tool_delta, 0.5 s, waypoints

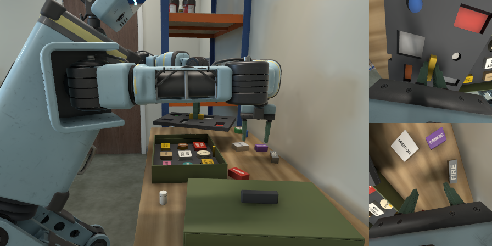R 250 260 869, -1 100 0, 99 1 -16, 64. L 53 226 1077, 0 100 1, -32 1 -95, 14. Base. Camera 341, 0 23 97, 100 -1 0

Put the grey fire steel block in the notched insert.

R515556531499500505500 L513614500500500564487 B500500500
